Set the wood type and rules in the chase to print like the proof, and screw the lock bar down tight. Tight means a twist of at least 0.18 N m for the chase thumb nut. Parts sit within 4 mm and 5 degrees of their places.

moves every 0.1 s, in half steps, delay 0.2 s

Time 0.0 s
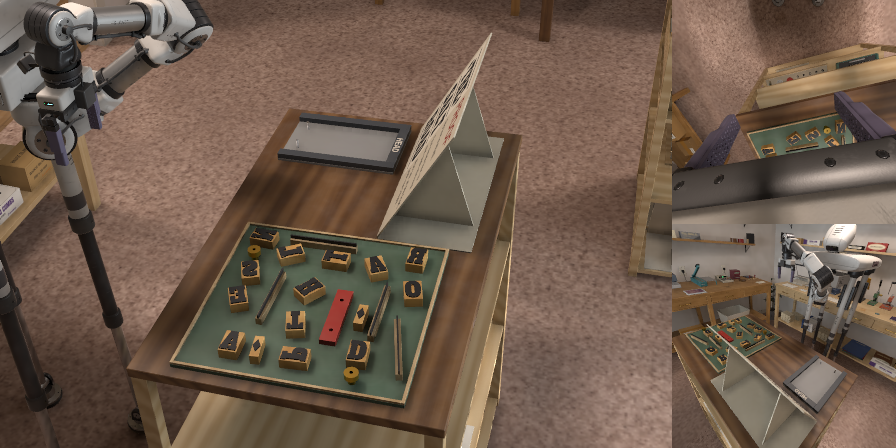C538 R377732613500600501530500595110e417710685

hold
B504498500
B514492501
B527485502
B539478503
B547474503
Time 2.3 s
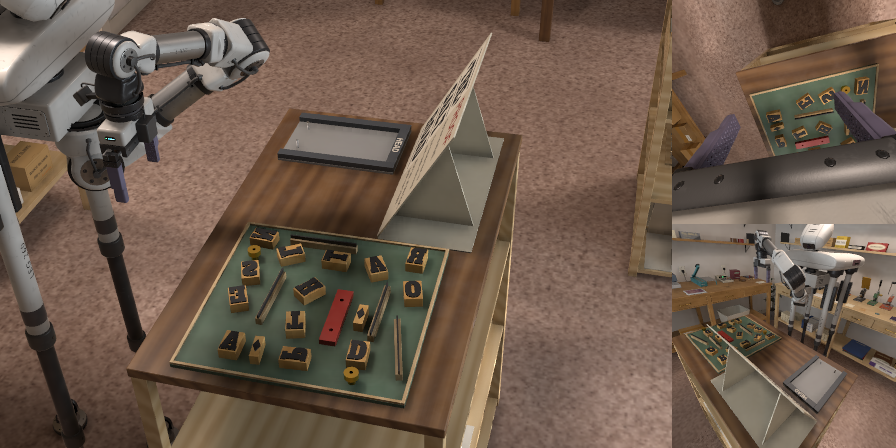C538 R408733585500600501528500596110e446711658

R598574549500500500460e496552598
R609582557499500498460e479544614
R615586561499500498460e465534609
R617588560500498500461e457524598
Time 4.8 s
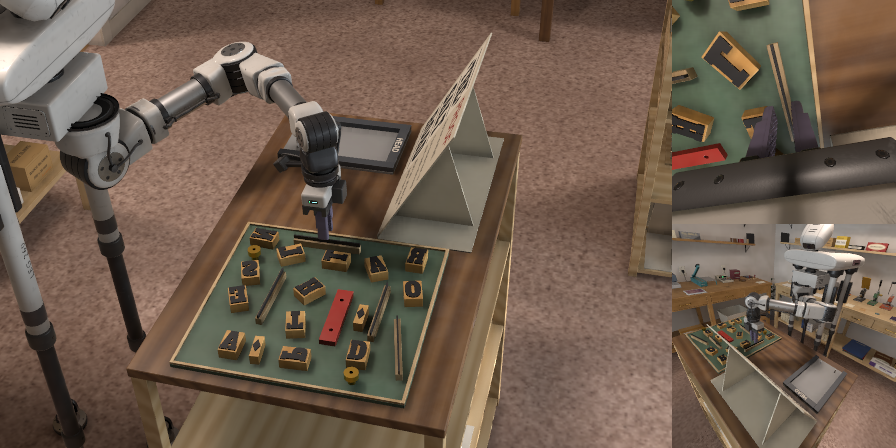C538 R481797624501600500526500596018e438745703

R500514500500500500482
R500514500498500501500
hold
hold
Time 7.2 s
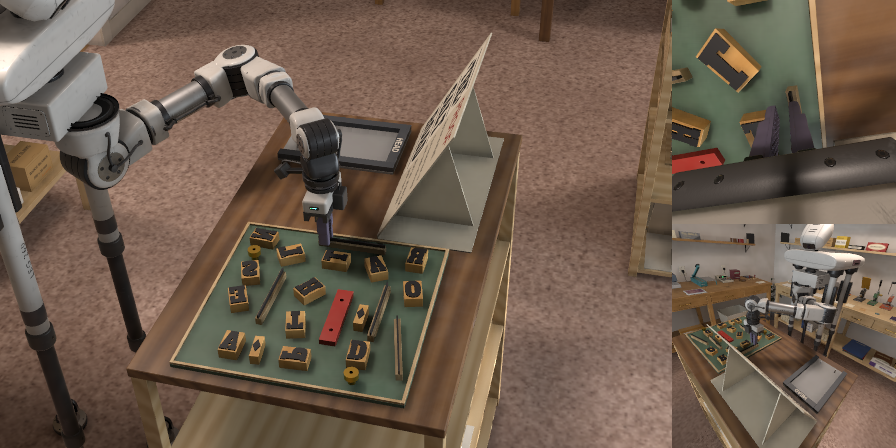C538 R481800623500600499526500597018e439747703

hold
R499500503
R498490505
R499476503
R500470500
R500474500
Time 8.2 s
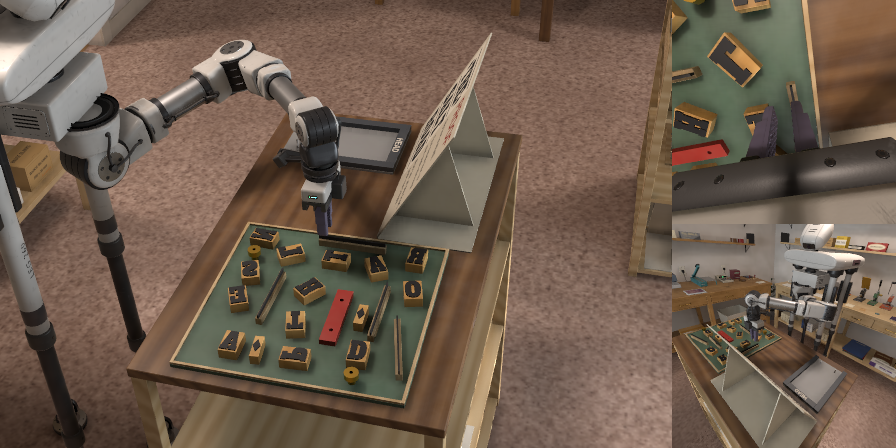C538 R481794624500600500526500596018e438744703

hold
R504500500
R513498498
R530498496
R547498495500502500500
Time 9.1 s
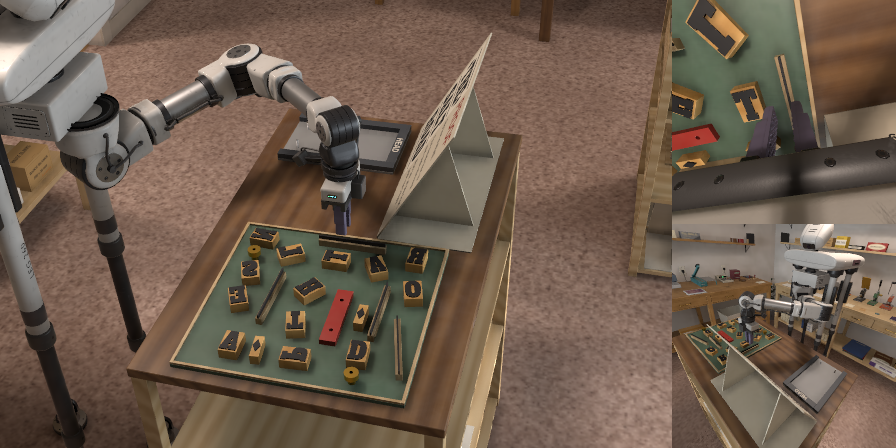C538 R492793623499600500528501596018e442744698

R506500499
hold
hold
R501504502
R501510502
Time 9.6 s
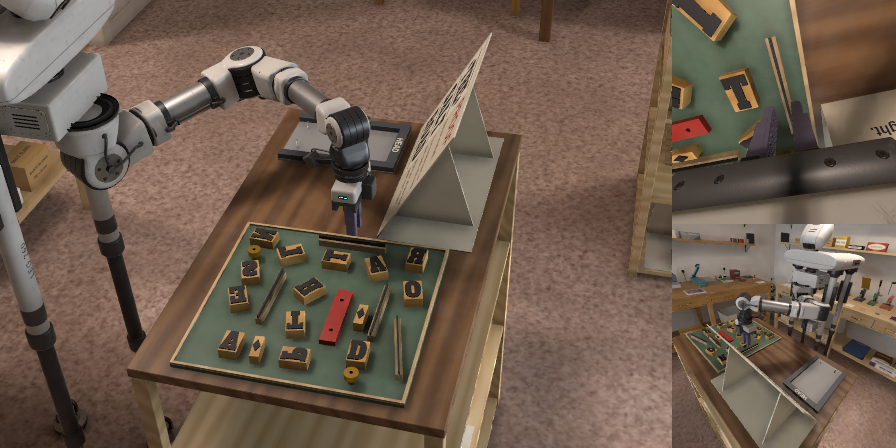C538 R495794623500600500529500596018e444744696

R501518502500498500500
R499524503
R499528503
R501526502
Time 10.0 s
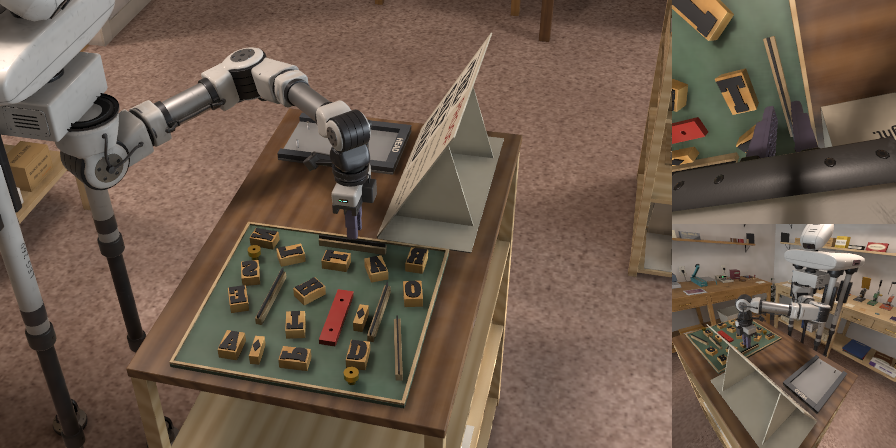C538 R496796623500600500528500596018e444745696

R500520500
R500514500
hold
R500502500
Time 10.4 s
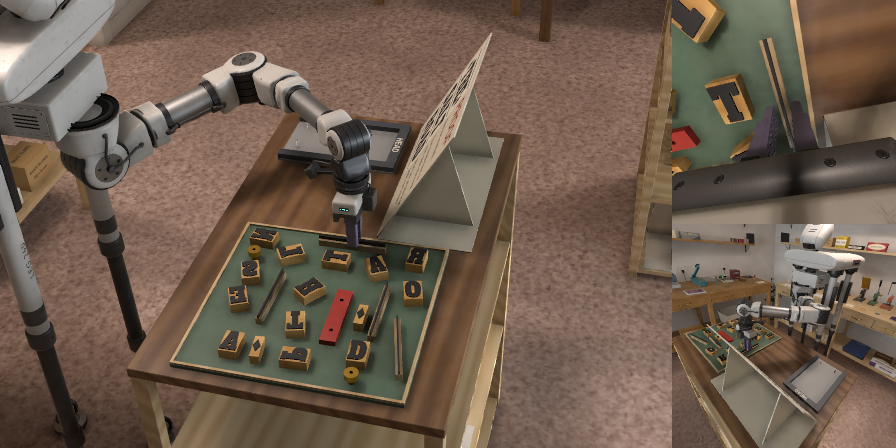C538 R495801623500600500528500596018e444748697

R500500500498498501482
hold
R500500500500500500500
R500500500
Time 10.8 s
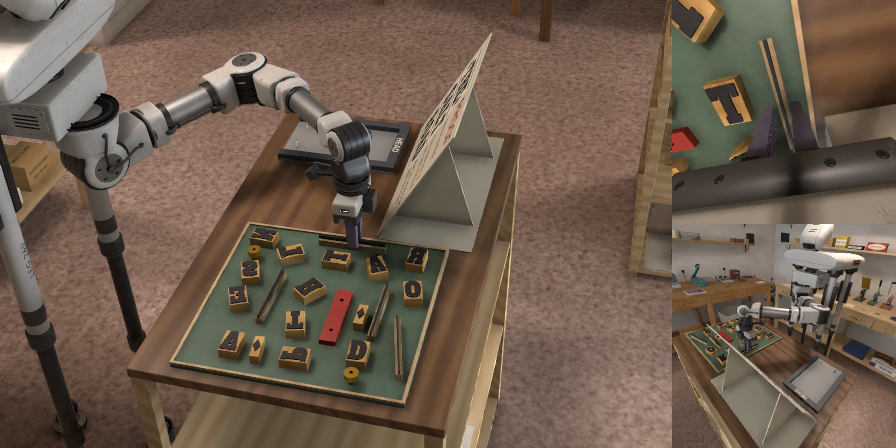C538 R496802623500600499527501596018e444748697

hold
hold
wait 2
R500490500
R500480500
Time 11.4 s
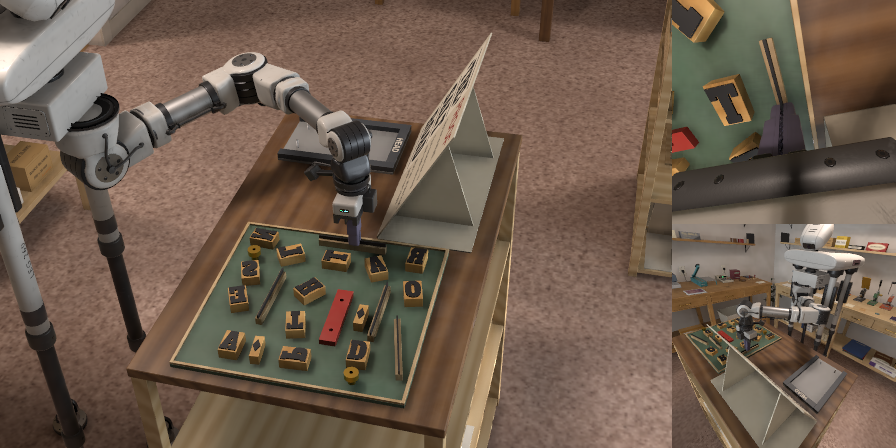C538 R496802623500600500527500596002e444748697

R498466501
R492458502501498502500
R477458507501490502500
R460464518500480500500
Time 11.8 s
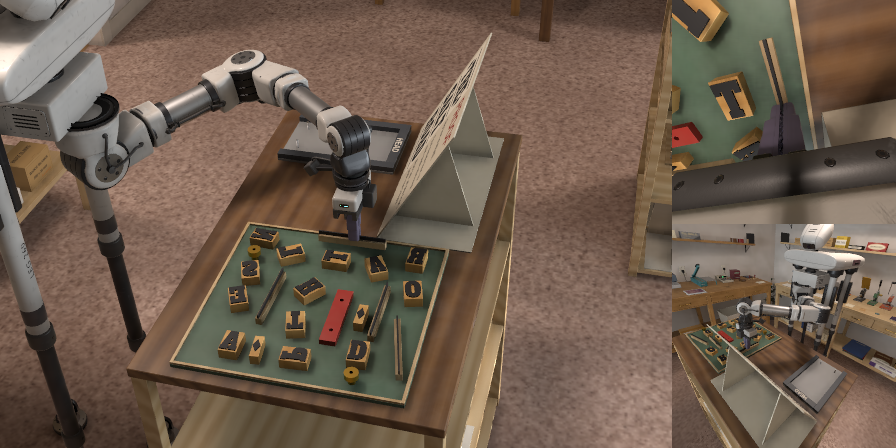C538 R496798623500600500527500596002e443746697

R445476547500466500500
R443488582500454500500
R463496614498446501500
R491500634499440503500
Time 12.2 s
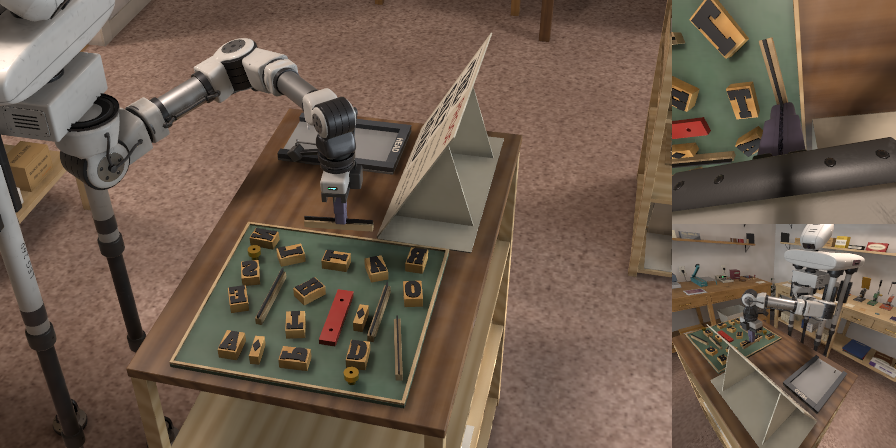C538 R488790628500600500513500599002e438742703

R515502642499438503500
R531500643501438502500
R542500642502438499500
R549502639502438499500
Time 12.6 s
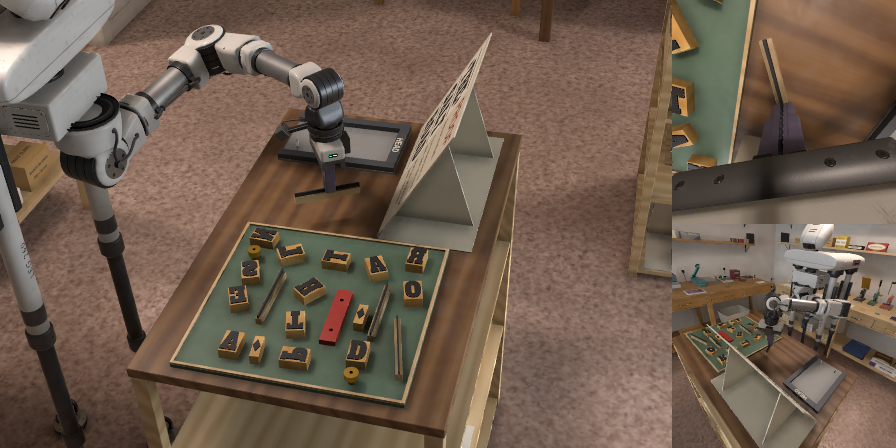C538 R484790655500600499470501595002e420742718

R555504636500438500500
R557508632500438500500
R559512627502440499500
R559514618502444499500
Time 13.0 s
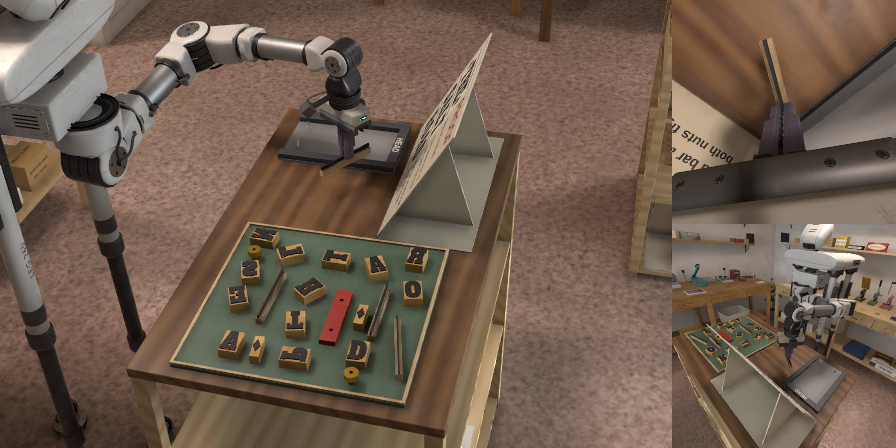C538 R494790685499600499430500572002e413742723

R550514596501454497500
R538512571502466499500
R524508539502480499500
R513506518502490499500
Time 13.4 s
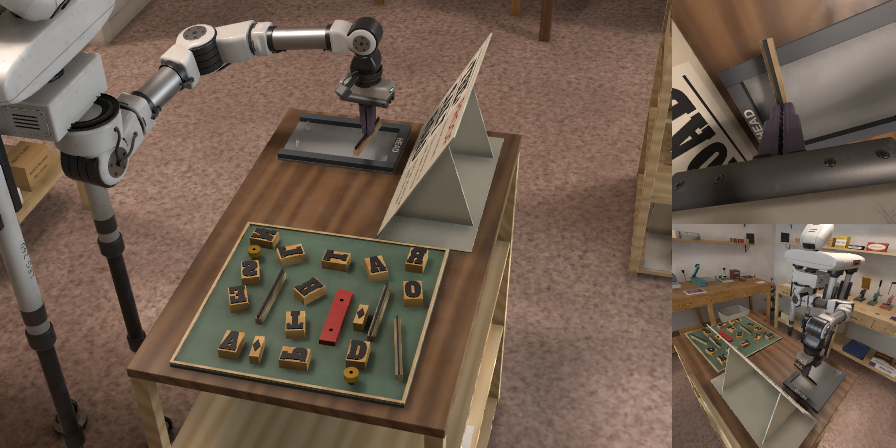C538 R505793710499600499407500538002e417743721

R505504506
hold
hold
R508502498
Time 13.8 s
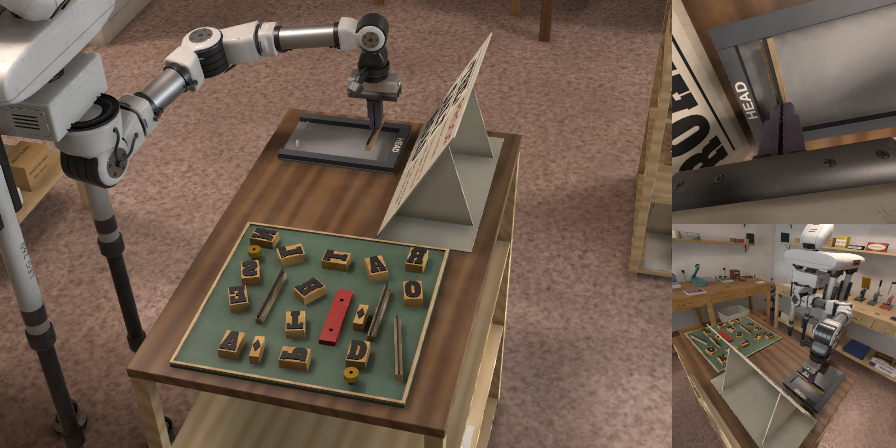C538 R509794716500600500404500528002e419744719

R518504496500502500500
R528504493
R530504489
R525504492504500498500
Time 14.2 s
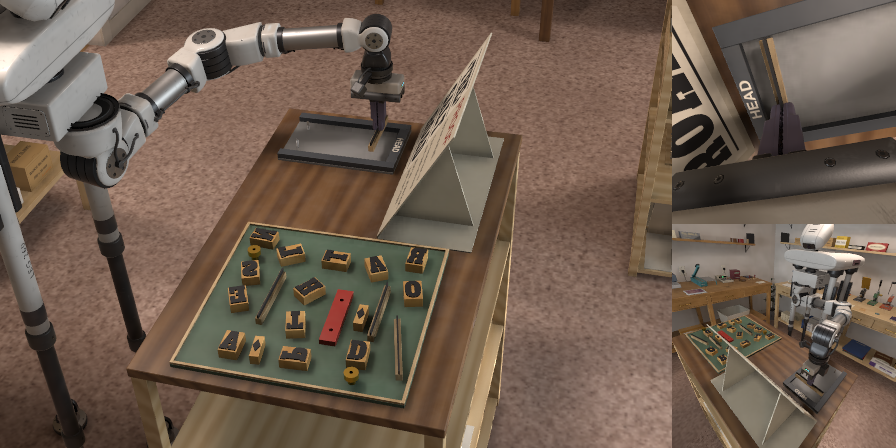C538 R511795716500600500404500529002e421744718

R517506494507500496500
R510510497507500496500
R504516498507500496500
R500516500505500497500
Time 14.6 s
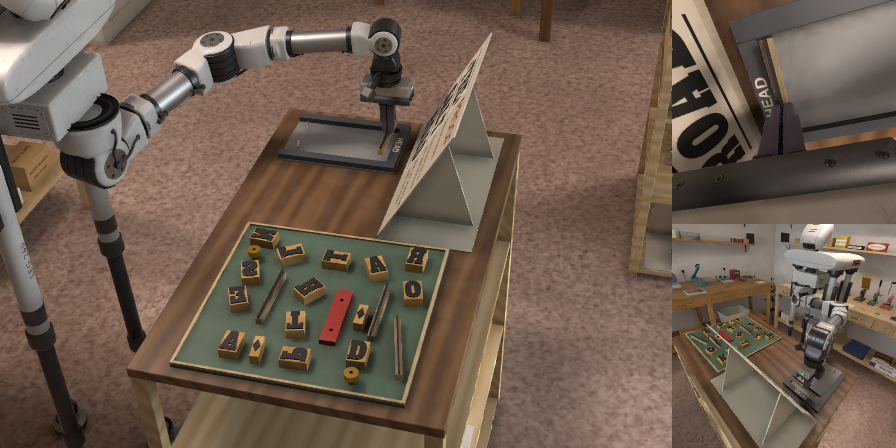C538 R516796714501600503404500529002e425745715

R499512498
hold
R499502498
R498502496
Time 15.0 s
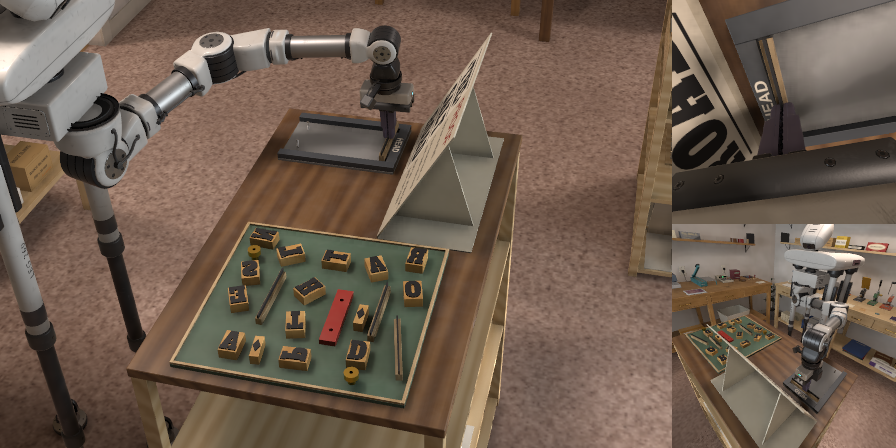C538 R516799714503600506404501529002e425745716

hold
R499504498496500502500
R500508500493500504500
R502512499490500503500
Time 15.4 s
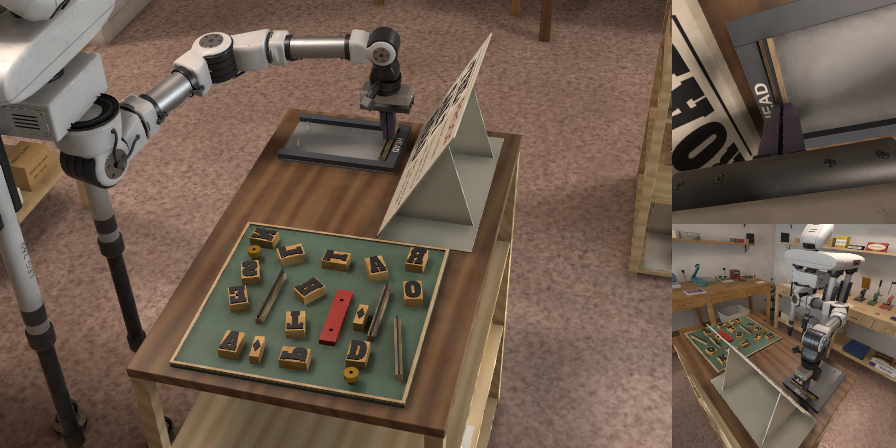C538 R516800713503600506404501529002e425746716

R504512500492502502500
R506510499
R504508500
R502504499
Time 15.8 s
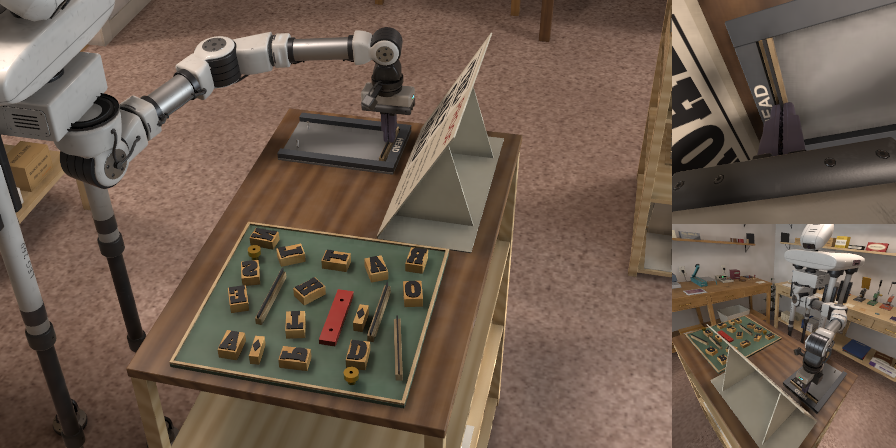C538 R516802713501600500404501529002e426748715

R502502499
hold
R500502500
hold
hold
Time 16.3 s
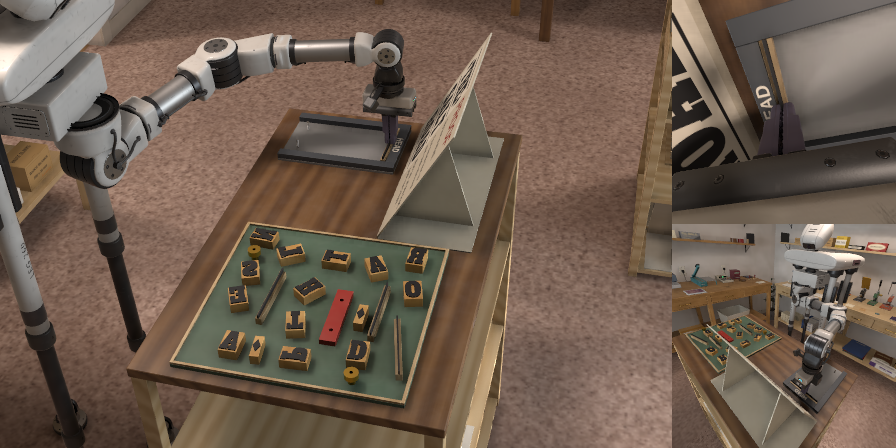C538 R517803713500600501404500530002e427748715

R500502500498500501510
R500502500498500501507
hold
hold
hold
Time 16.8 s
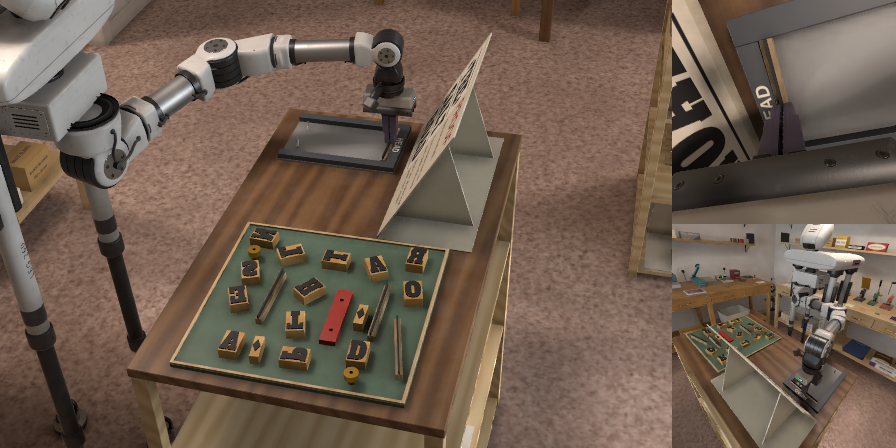C538 R517803713500600500404500530002e427748715

hold
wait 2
R500490500
R499480498
R497470490500502500500
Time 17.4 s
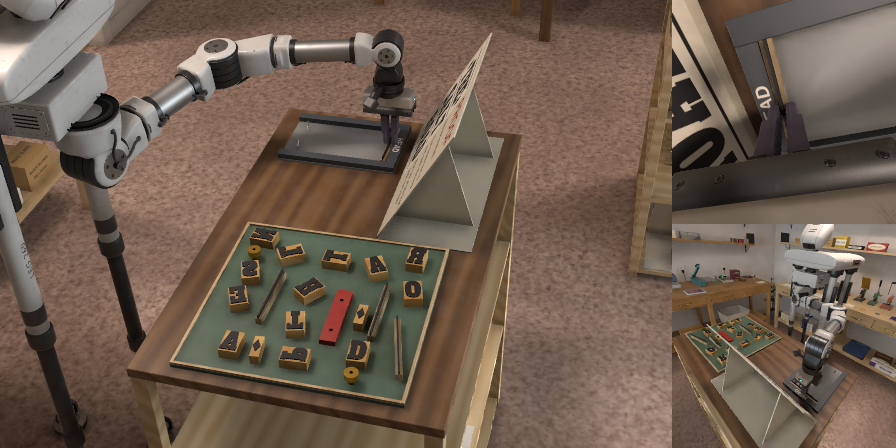C538 R517803713500600500405500530008e427748715

R493464477500506500540
R487464451500516500540
R480470425500524500540
R474482394500532500540
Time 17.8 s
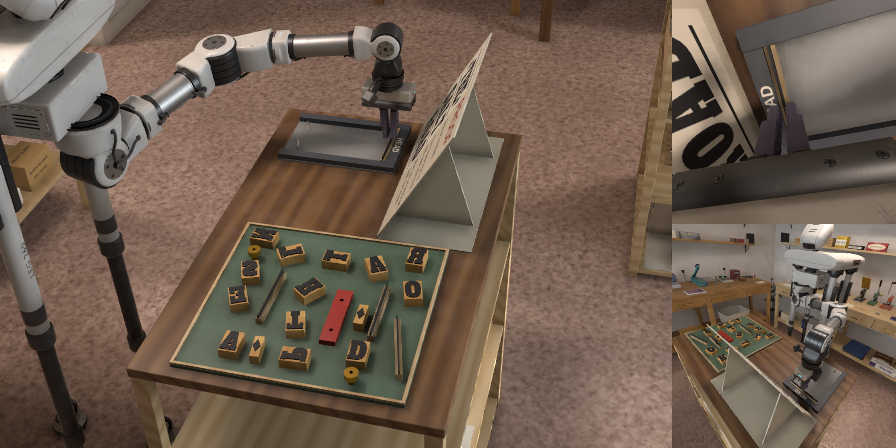C538 R516797711500600500405500532008e426745715

R468494373501538502540
R467498362501542502537
R470500359500544500500
R471500358500544500500
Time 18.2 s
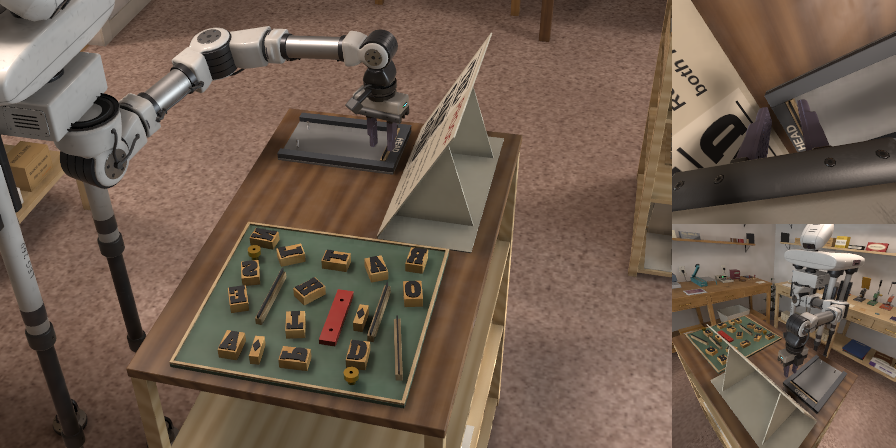C538 R511793690500600500415500552039e425742715

R473502357498544501500
R476500353498544501500
R477500355500544500500
R479500356500544500500
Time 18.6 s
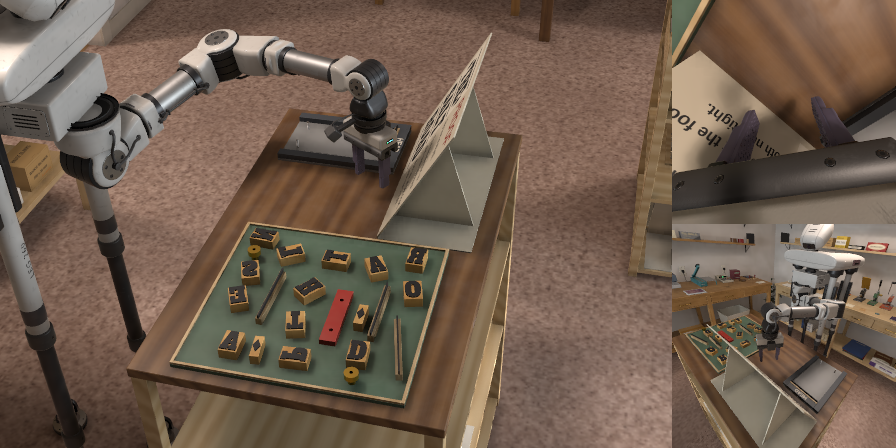C538 R505793659500600500436500577062e431742710

R481500355498544501500
R484500356498542501500
R487500357500542500500
R488502356500544500500
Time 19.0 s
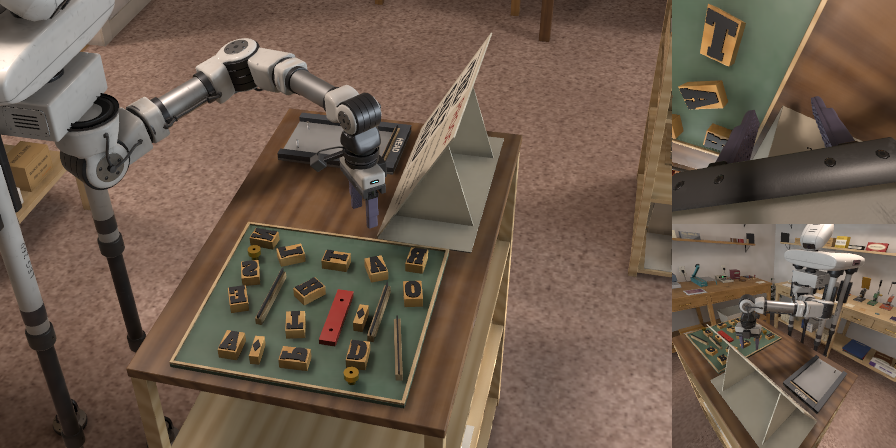C538 R500793628500600500465500594062e443741697

R490502355500544500500
R493502360499542498500
R495502370499538498500
R496504394498530501500
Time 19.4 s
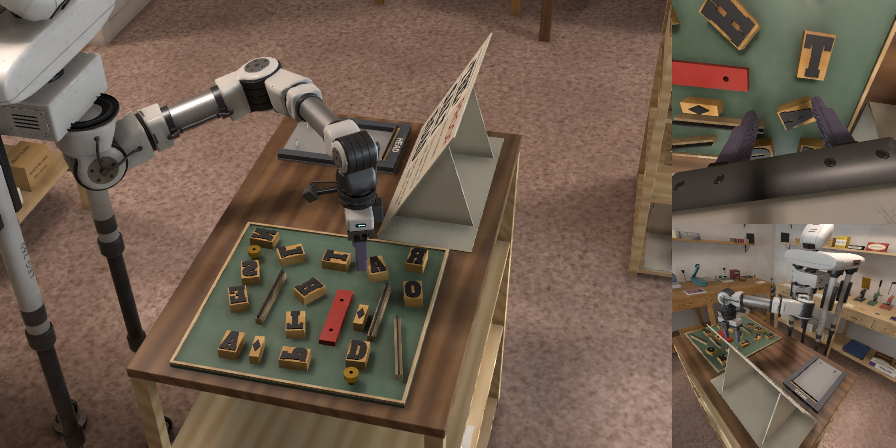C538 R498793597500600500496500600062e454741675

R496504421498524501500
R500502455499514498500
R501500479499506498500
R501500493
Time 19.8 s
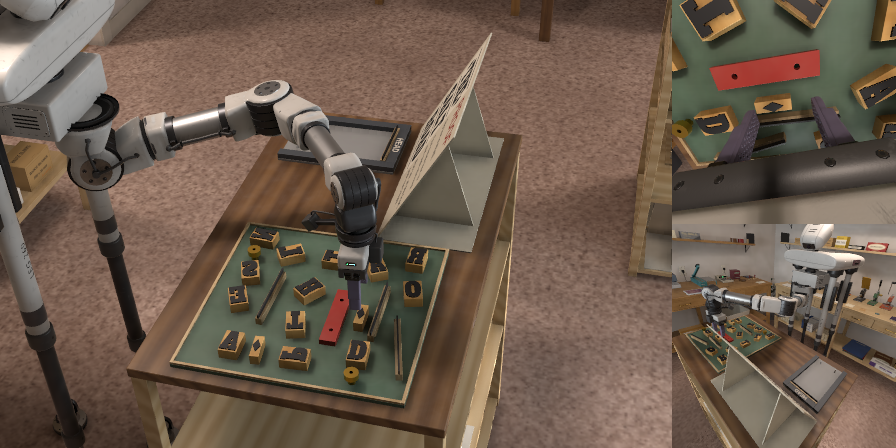C538 R497794574499600500520500598062e459742655

hold
hold
hold
R501504502500502500500
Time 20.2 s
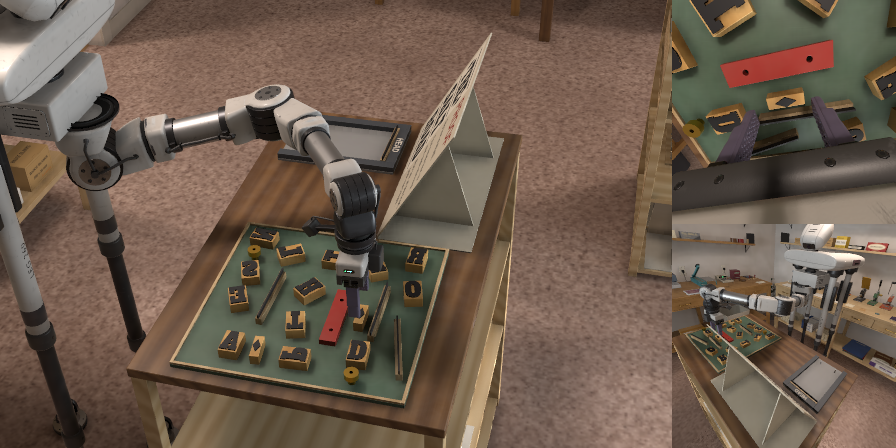C538 R497794571500600500523500597062e459743652

R503510501500504500500
R503518501500504500500
R503524501500504500500
R503528501500504500500
R502526499
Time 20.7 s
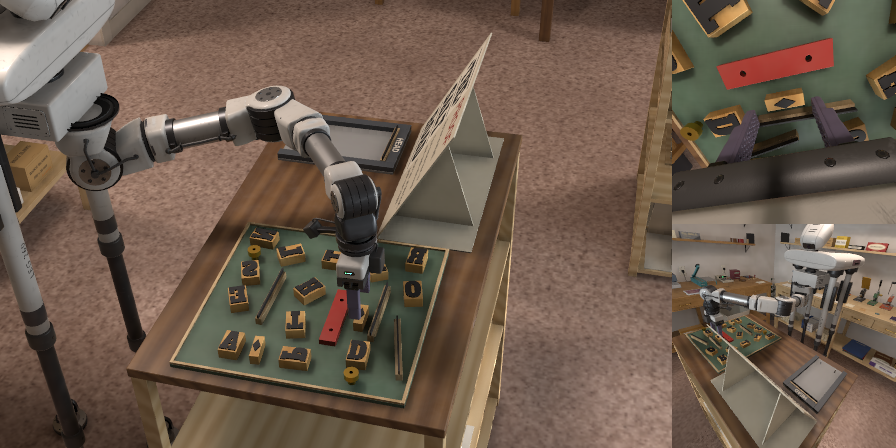C538 R498796571500600500525500597062e460744653

R502520499500502500500
R500514500
hold
R500502500
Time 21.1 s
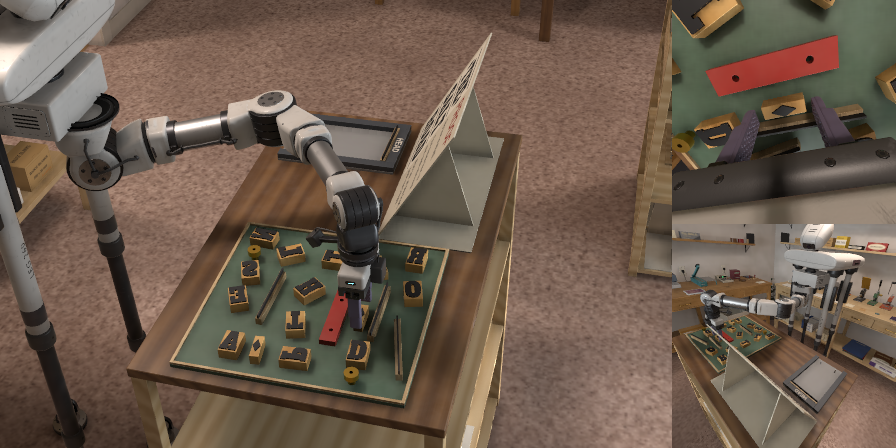C538 R498801571500600500527500596062e460746653

hold
R500500500500500500478
hold
hold
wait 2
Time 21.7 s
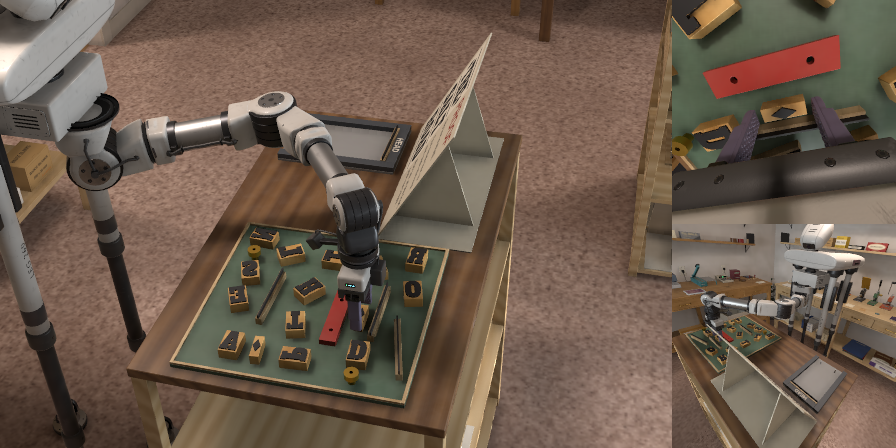C538 R498802571500600500527500596062e460747653

hold
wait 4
R500490500
R500480500
R499466503
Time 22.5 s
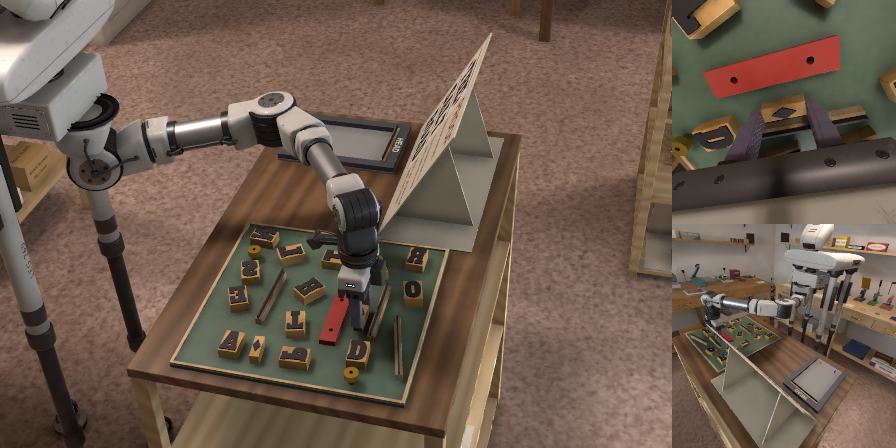C538 R498802571500600500527500596049e460747653

R498458505500498500500
R500456522500492500500
R500464545500488500500
R497476575500480500500
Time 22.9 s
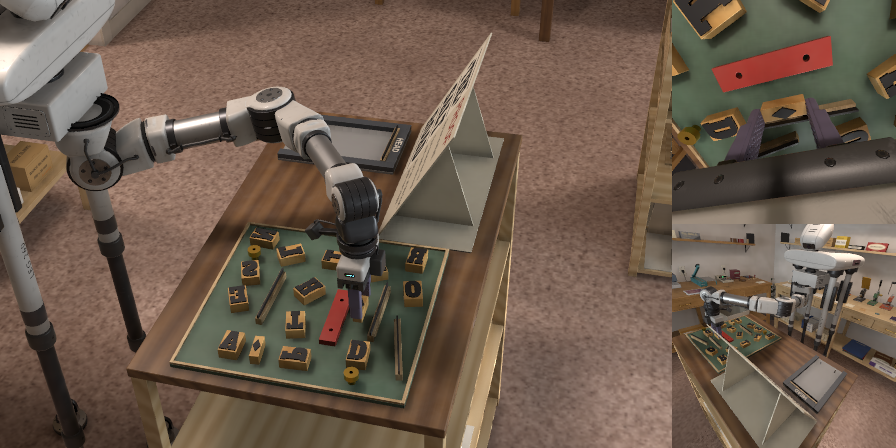C538 R498795572500600500527500596049e460743653

R496488600500472500500
R498496622501466502500
R502500633501462502500
R502500638501462502500
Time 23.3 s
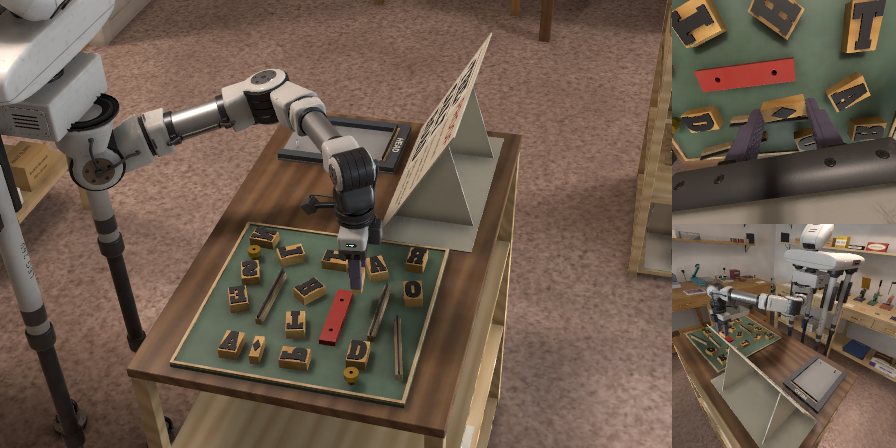C538 R497790587501600500512500599049e457740667

R503500640501462502500e448506602
R505500639500462500500
R506502638500462500500
R508500637501462502500
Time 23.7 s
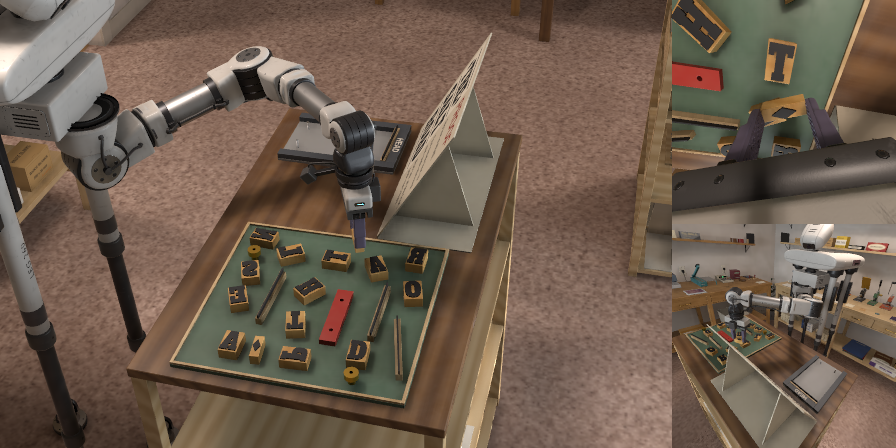C538 R498790616500600500484500599049e447740690

R511500638501460502500
R511500638500460500500
R513500639500462500500
R515500638500462500500
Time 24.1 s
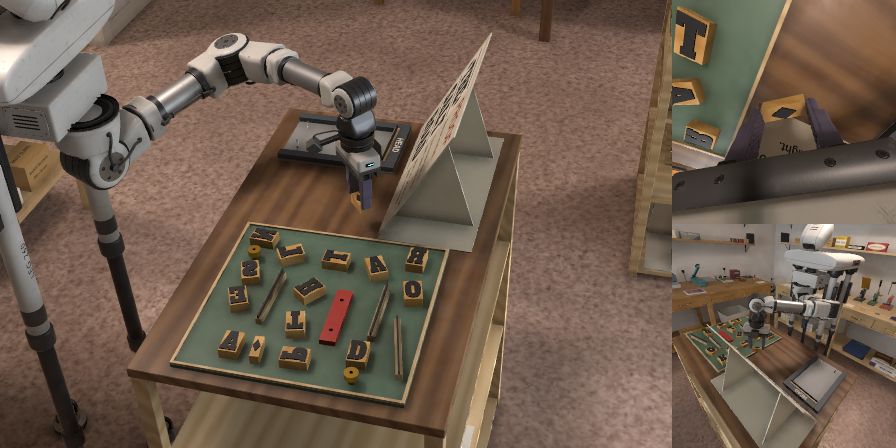C538 R499790645500600500456500590049e434741707

R517500637503462501500
R517500637503462501500
R520502638502462499500
R522506637500460500500
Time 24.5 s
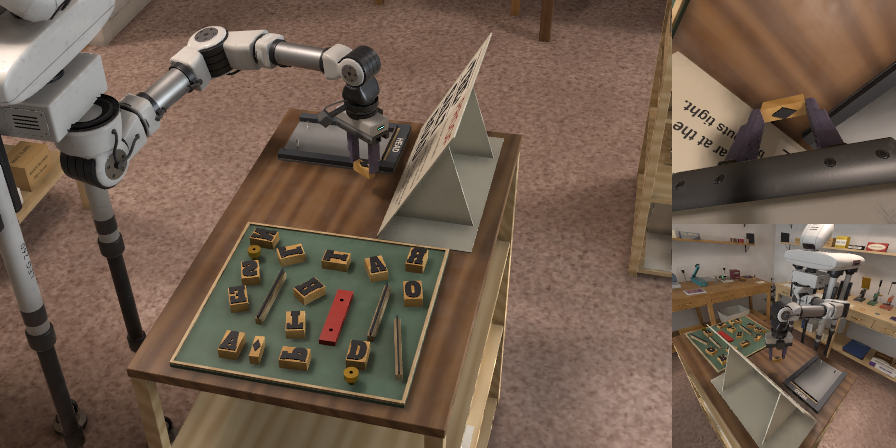C538 R502790675500600499432500574049e423742716

R522510634500462500500
R522512630502464499500
R522514621502466499500
R521514597502472499500
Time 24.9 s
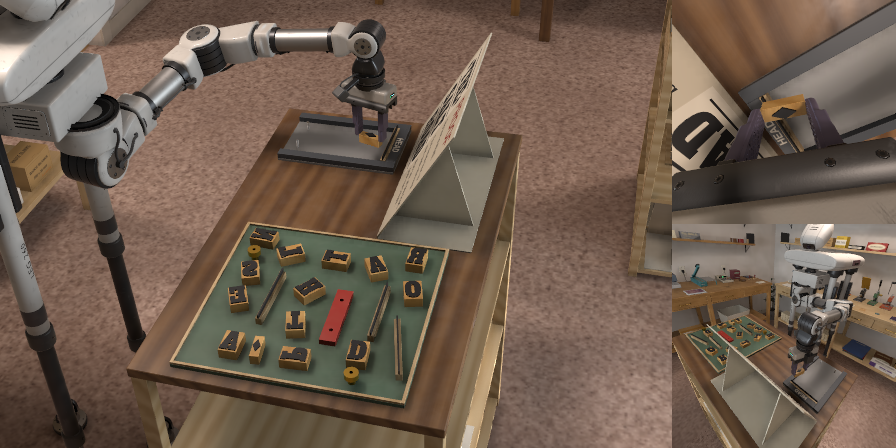C538 R506791705499600499414500551049e418743720

R518514572502478499500
R510510542502488499500
R505506520501494497500
R504504507
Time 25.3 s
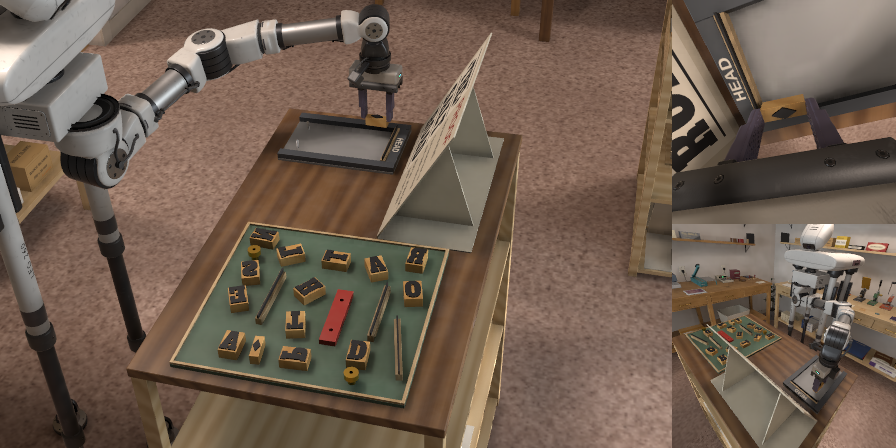C538 R510794726499600500405499532049e421745718

R501502502500500500500
R501500497
hold
hold
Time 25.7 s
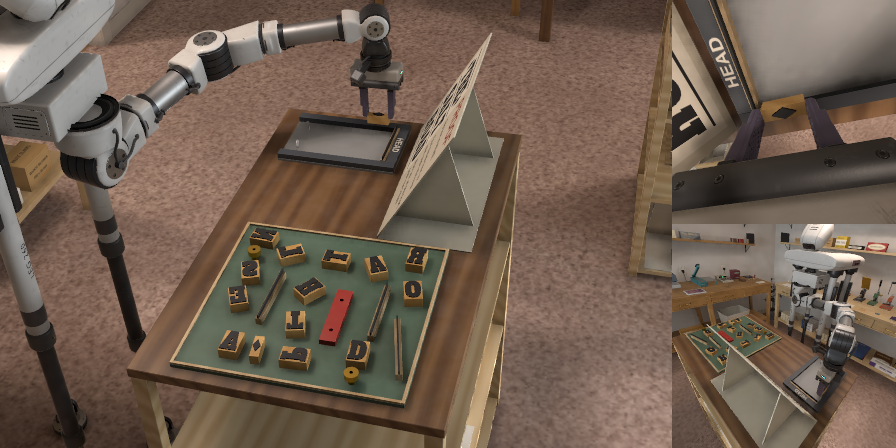C538 R511795729500600500404500529049e421745718

hold
R500504500
R498508501
R498516501
R500520500
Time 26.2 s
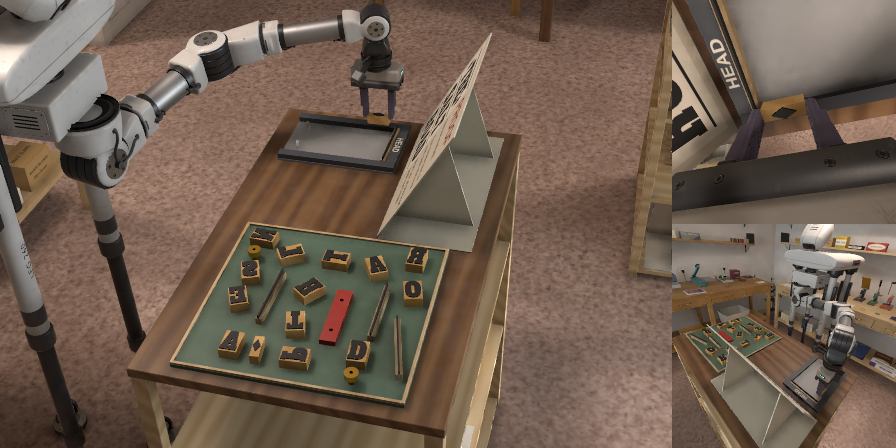C538 R511795729500600500404500529049e422745718

R500522500
R501520502
R501518502
R501514502
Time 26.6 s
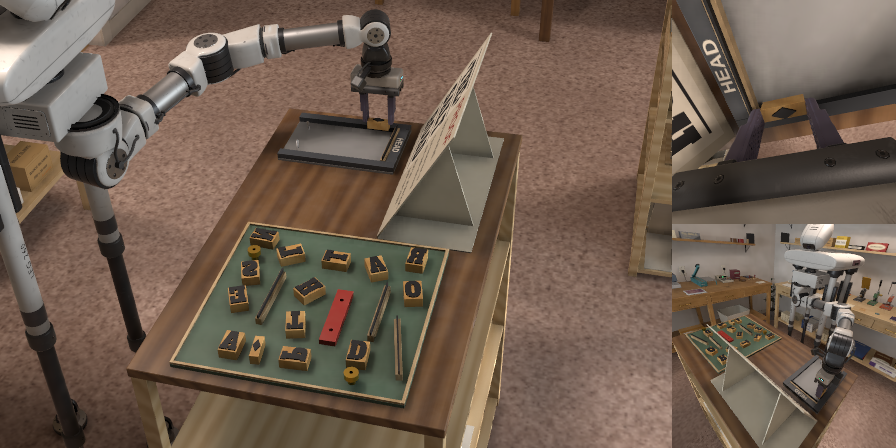C538 R510799729500600500404500529049e421747719

R499510503
R500506504
hold
R501502502
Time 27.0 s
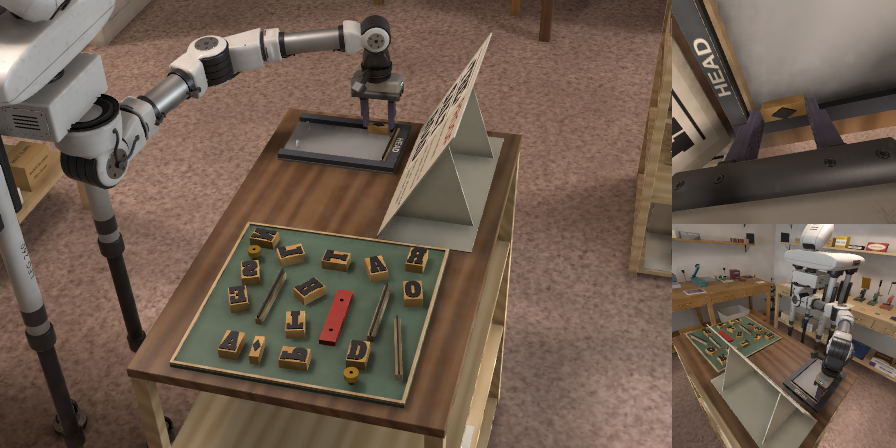C538 R511802729500600500404500529049e421749719

hold
hold
R500502500500500500510
R500502500500500500505
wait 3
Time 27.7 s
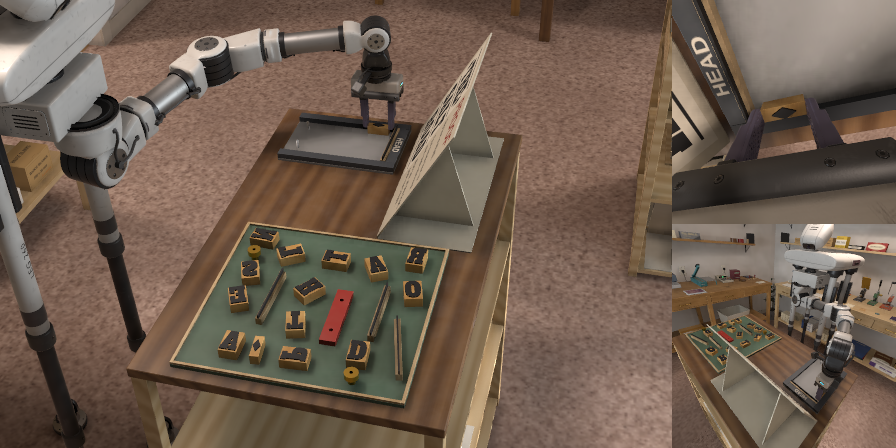C538 R510803730500600500404500529053e421749719

hold
hold
hold
R500492500
R499482498
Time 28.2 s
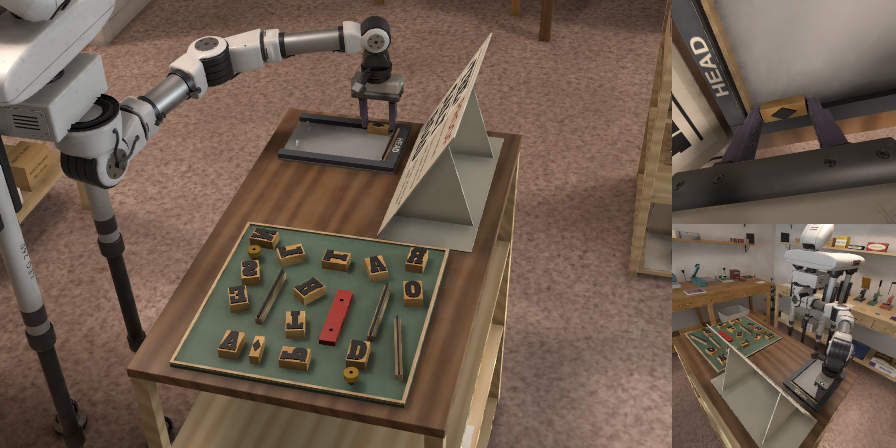C538 R510803730500600500404500529054e421749719

R496468491500496500500
R489462479500490500508
R478464455500482500500
R467470429498472501500
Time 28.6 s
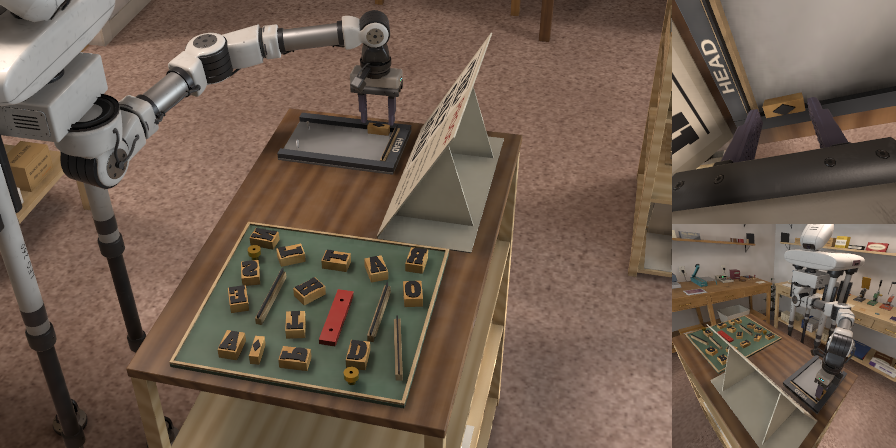C538 R510798728500600500404500527054e421747719

R452482403498460501500
R442494384498452501500
R436500373498448501500
R436500369498446501500
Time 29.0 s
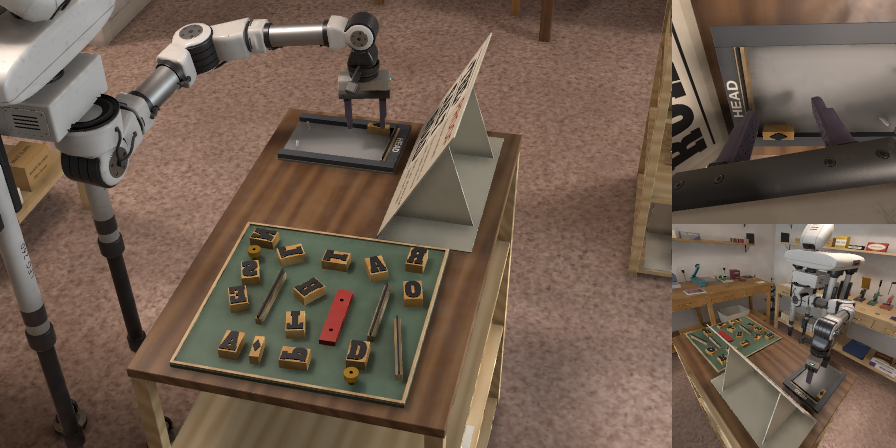C538 R503793715500600500400500508062e414743722

R434502368498446501500
R434502368498446501500
R436502367498446501500e509482491
R436500367496446502500
